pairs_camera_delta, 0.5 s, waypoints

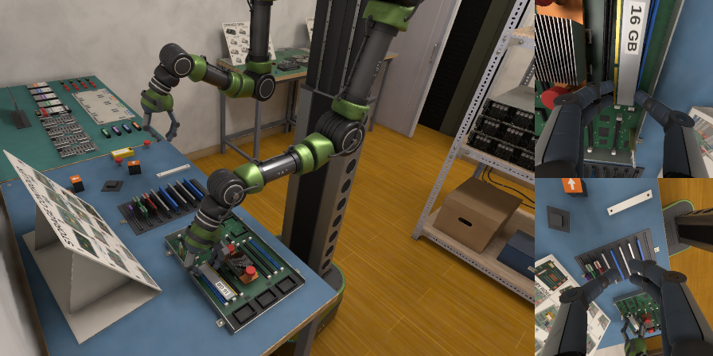R -323 -131 1015, -3 81 59, 91 -23 36, 13, tips 0 -16 145, 12 15 147, -12 15 147. L -158 230 843, -5 81 58, -74 36 -57, 26, tips 0 23 145, 12 -21 146, -12 -21 147. Base. Camera 702, 7 -82 -57

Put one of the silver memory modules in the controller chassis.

R: position x=+0 y=+0 z=+0 grip=-1 thumb thumb_x=+0 thumb_y=+1 thumb_z=+0 index index_x=+0 index_y=+0 index_z=+0 middle middle_x=+0 middle_y=+0 middle_z=+0 | L: position x=+1 y=-5 z=-3 grip=-20 thumb thumb_x=+0 thumb_y=-7 thumb_z=-1 index index_x=+0 index_y=+5 index_z=-1 middle middle_x=+0 middle_y=+4 middle_z=-1 | base forward=+0 left=+0 turn_left=+0.0
